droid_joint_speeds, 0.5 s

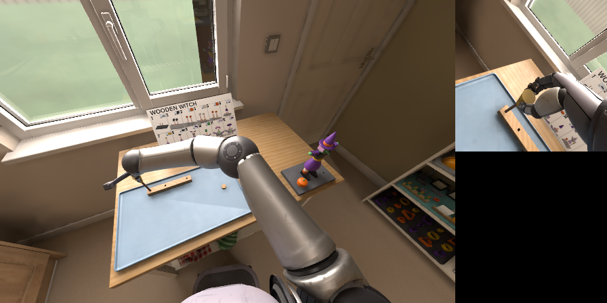R joints 103 -15 67 68 -101 -42 69, 483 295 152, -6 15 -99, 86 51 3, 19, tips 13 24 104, 20 56 105, 5 54 105, -8 34 53. Torso joints 768. Base. Head -7 49. Camera 129 -10 658, 66 -8 -75, -13 -99 0

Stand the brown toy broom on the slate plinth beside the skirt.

[0.32, 0.55, 0.02, 0.76, -0.11, -0.09, 0.35, 0.94, -0.001, -0.016, 0.006, 0.000, 0.008, 0.003, 0.000, 0.008, 0.003, 0.000, 0.001, -0.005, -0.001, 0.000, 0.000, 0.000, 0.00, 0.00]
